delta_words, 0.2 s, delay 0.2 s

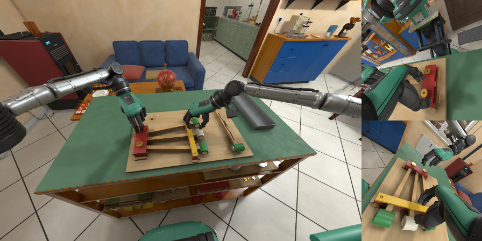R 71 392 358, -5 100 1, -99 -5 15, 31, tips 15 23 124, 24 69 125, 6 69 125, -10 40 60, -22 40 55. L -189 386 353, 1 100 -3, -67 3 74, 52, tips 15 -13 125, 24 -80 125, 6 -80 125, -10 -40 66, -21 -39 59. Base. Head -8 37. Camera 485, 1 71 71, 100 -2 0

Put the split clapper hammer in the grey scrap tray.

R right 43 up 9 away 6 cw 40 close 1t500501500i500500500m500500500r500500504l501499505 L left 32 up 33 near 29 ccw 40 tipleft 1 open 1t500500500i500500500m500500500r500500500l500500500 B500500500
